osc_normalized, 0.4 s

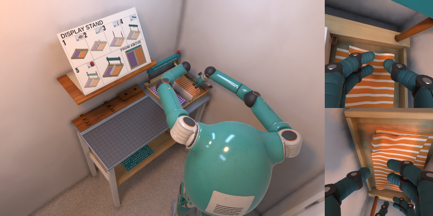R 641 120 105, 45 14 -88, -71 66 -26, 24, tips 0 -22 145, 12 20 147, -12 20 146. L 749 277 85, 61 17 -77, 67 -63 39, 13, tips 0 15 145, 12 -14 147, -12 -15 146. Base. Camera -580 350 1270, 63 0 -77, 10 -99 8

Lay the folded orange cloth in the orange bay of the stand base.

[-0.403, 0.134, 0.130, 0.000, 0.000, 0.000, 0.61, 0.000, 0.000, 0.000, 0.000, 0.000, 0.000, 0.000, 0.000, 0.000, -0.337, -0.019, 0.217, 0.000, 0.000, 0.000, 0.79, 0.000, 0.000, 0.000, 0.000, 0.000, 0.000, 0.000, 0.000, 0.000, 0.000, 0.000, 0.000]
